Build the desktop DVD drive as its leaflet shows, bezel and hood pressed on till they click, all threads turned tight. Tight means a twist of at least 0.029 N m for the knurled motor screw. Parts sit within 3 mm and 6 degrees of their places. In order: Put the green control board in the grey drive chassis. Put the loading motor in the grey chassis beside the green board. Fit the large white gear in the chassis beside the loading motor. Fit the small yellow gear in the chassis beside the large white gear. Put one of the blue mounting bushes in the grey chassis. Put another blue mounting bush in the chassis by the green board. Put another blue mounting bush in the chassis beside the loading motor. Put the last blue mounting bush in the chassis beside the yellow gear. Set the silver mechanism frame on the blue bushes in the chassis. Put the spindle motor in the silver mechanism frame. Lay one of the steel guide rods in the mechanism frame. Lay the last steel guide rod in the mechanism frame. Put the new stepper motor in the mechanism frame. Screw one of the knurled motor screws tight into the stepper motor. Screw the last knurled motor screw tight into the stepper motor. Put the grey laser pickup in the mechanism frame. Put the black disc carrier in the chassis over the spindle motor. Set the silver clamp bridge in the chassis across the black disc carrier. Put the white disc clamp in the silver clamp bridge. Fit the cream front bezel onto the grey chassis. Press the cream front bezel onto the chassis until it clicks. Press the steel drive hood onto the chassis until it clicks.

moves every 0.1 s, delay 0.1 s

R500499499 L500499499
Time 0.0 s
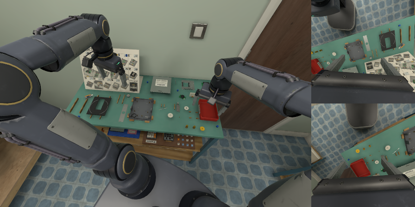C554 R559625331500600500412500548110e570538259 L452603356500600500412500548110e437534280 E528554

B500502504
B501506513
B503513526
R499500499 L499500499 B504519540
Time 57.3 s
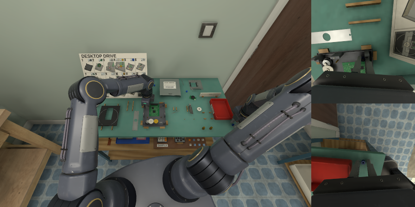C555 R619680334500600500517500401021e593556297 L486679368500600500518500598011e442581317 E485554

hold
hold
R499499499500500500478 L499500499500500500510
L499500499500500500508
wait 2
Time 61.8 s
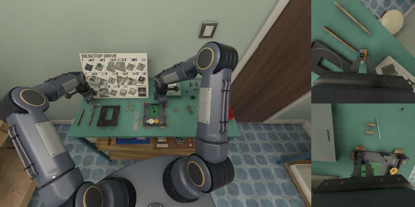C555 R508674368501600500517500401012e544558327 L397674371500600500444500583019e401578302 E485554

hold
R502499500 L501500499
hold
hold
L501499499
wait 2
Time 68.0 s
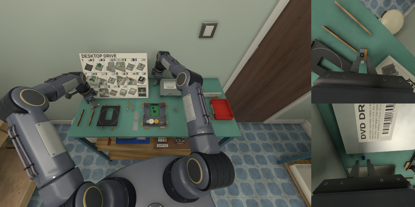C555 R498675419476597501499500400022e536600346 L397674371500600500444500583019e401578302 E485554

R501509499
R501506498
R500504498
hold
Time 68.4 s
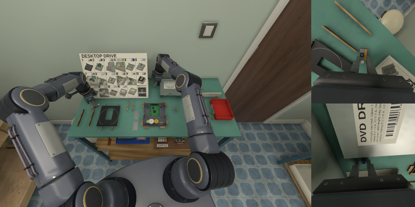C555 R498679419476597500500500400022e536602346 L397674371500600500444500583019e401578302 E485554

R500500499
hold
hold
R500499498500500501478
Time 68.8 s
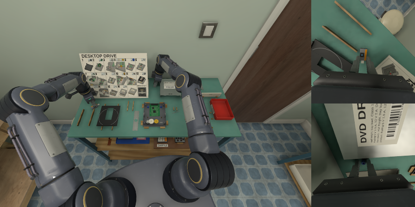C555 R498680419476597500499500400022e535602346 L397674371500600500444500583019e401578302 E485554

hold
hold
hold
hold
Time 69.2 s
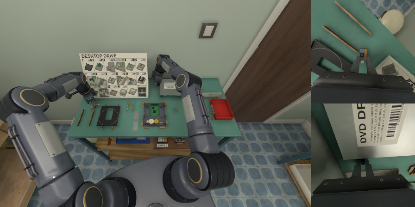C555 R498680419475597500500500400011e536602346 L397674371500600500444500583019e401578302 E485554

hold
R501498499
R501493498
R500486497500501500500
R500479494500502500500
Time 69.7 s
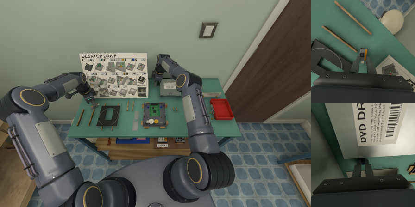C555 R498678419475597500499500400011e536601346 L397674371500600500444500583019e401578302 E485554

R499477490500503500500
R498478484500505500500
R497482476500507500500
R496487466500511500500
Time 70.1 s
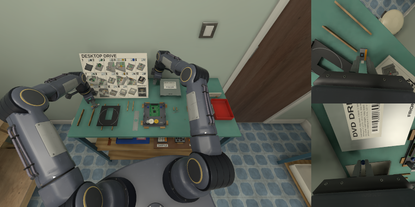C555 R497669413476597503492501400011e540586343 L397674371500600500444500583019e401578302 E485554

R494491457500515500500
R493495450499517500500
R493498447499517500500
R492500445499518500500
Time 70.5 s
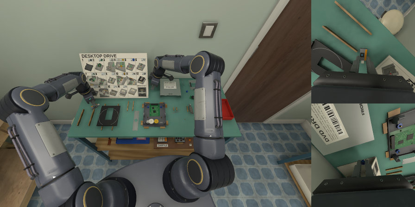C555 R494667397477597507472501404011e543571337 L397674371500600500444500583019e401578302 E485554

R492500445499518500500
R492499445499519500500
R493499445500519500500
R493500445500518499500
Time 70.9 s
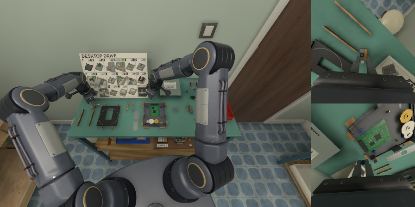C555 R490667372479597514445500416011e538553323 L397674371500600500444500583019e401578302 E485554

R493500448499517499500
R494500454499516500500
R495502461500514500500
R497505469500510500500
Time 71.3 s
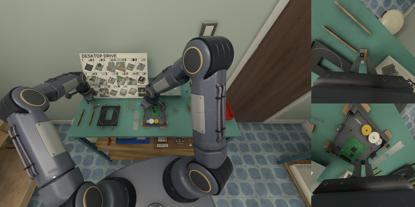C555 R487667354483597518428500431011e527545311 L397674371500600500444500583019e401578302 E485554

R498509477500507500500
R499513487499504500500
R500515495
R500510499
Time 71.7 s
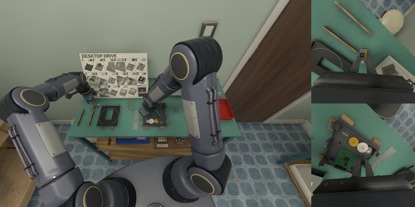C555 R487671348485597518423500436011e521545309 L397674371500600500444500583019e401578302 E485554

R500504499
R500500499501500500500
hold
hold
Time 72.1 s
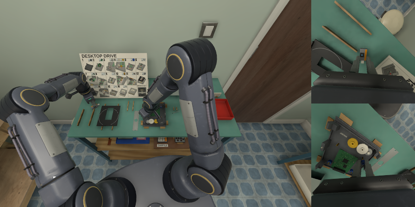C555 R486673347485597519423501436011e519546310 L397674371500600500444500583019e401578302 E485554

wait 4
R501501499
R501503499
R502505499
R501505500
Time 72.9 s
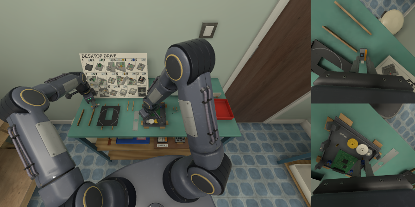C555 R487675347485597519423501436011e518547311 L397674371500600500444500583019e401578302 E485554

R501505500501500501500
R500505500
R501506499
R501506499
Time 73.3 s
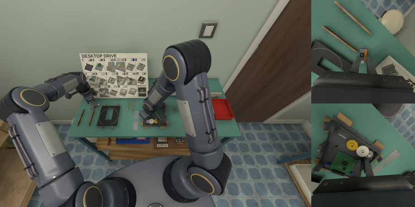C555 R487677348484597520423501436011e517548312 L397674371500600500444500583019e401578302 E485554

R501505499
R501505499
hold
hold
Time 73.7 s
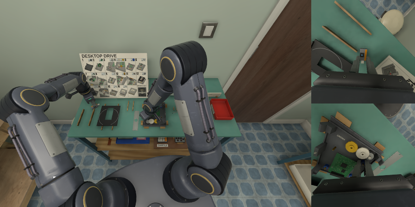C555 R487679348484597520423501436011e516550313 L397674371500600500444500583019e401578302 E485554

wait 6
R501499499500500500511
hold
hold
hold
R501498500
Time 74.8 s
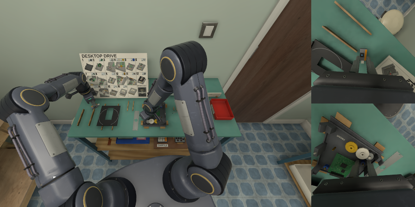C555 R487679347484597520423501436022e516550313 L397674371500600500444500583019e401578302 E485554

R500492500
R500484500
R501475499
R503470501
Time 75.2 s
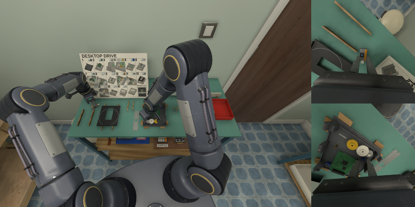C555 R487675348484597520423501436022e518548312 L397674371500600500444500583019e401578302 E485554

R509470506499500499500
R518474513498499499500
R528483522497498498500
R536492528497498498500
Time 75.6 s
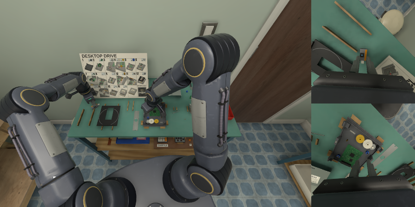C555 R492664351485597518424500435022e528542307 L397674371500600500444500583019e401578302 E485554

R541497532497497497500
R544499532497497497500
R544499532497497497500
R544500533497497497500
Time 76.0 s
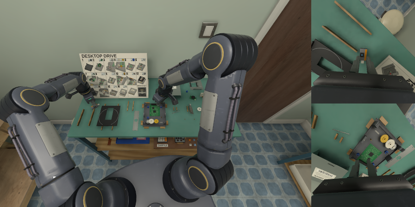C555 R511662366489599512427500432022e544546314 L397674371500600500444500583019e401578302 E485554

R544500534497497497500
R543500533497497497500
R544500533497497497500
R544500533497497497500
